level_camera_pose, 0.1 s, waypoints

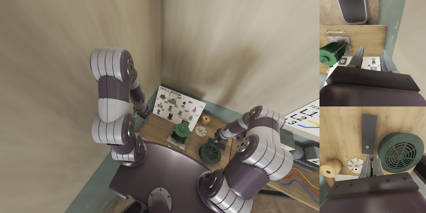R 443 840 255, 1 100 0, -20 1 -98, 9. L -113 649 345, 0 100 0, -78 0 62, 50. Base. Camera 948, 0 83 56, 100 0 0
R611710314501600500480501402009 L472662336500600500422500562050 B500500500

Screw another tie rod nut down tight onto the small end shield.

R592698314500600500527500404001 L472662336500600500422500563050 B501501500
